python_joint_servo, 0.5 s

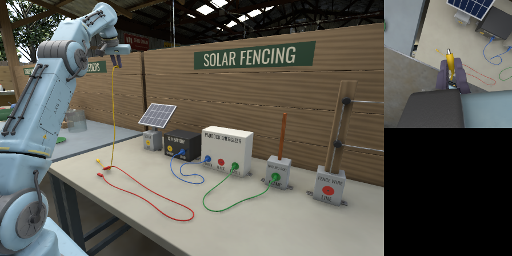R joints -33 33 -1 29 -34 112 -39, 572 331 489, 36 25 -90, 58 -81 0, 11. Torso joints 499. Base. Camera 12 -487 427, 79 55 -25, 57 -82 0
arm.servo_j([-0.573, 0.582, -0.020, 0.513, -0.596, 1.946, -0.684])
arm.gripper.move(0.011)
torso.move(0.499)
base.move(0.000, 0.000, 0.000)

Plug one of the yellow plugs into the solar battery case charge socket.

arm.servo_j([-0.427, 0.493, -0.005, 0.914, -0.421, 1.536, -0.500])
arm.gripper.move(0.000)
